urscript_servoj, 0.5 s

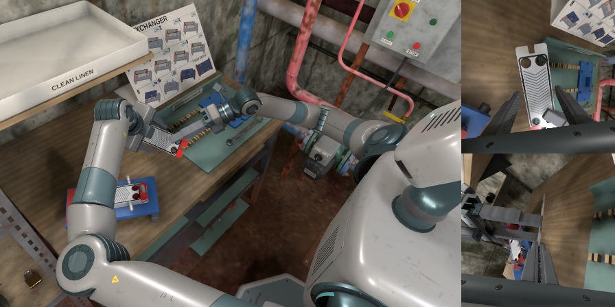R joints 33 49 -32 122 62 -49 -113, 641 -163 122, 60 67 -44, 4 -57 -82, 2. L joints 77 10 -70 75 -92 72 64, 690 -139 121, 3 -57 -82, 5 -82 57, 73. Torso joints 636. Base. Camera 231 381 848, 24 -61 -75, -87 -48 11
servoj([0.5675, 0.8529, -0.5528, 2.1271, 1.0886, -0.8632, -1.9769]) # right
rq_move(251) # right
servoj([1.3467, 0.1743, -1.2216, 1.3117, -1.6070, 1.2491, 1.1100]) # left
rq_move(110) # left
set_torso([0.636])
set_base([0.000, 0.000, 0.0000])

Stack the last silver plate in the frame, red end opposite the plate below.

servoj([0.5689, 0.8534, -0.5530, 2.1280, 1.0917, -0.8646, -1.9764]) # right
rq_move(215) # right
servoj([1.3448, 0.1731, -1.2236, 1.3114, -1.6124, 1.2435, 1.1075]) # left
rq_move(149) # left
set_base([0.000, 0.000, -0.0002])
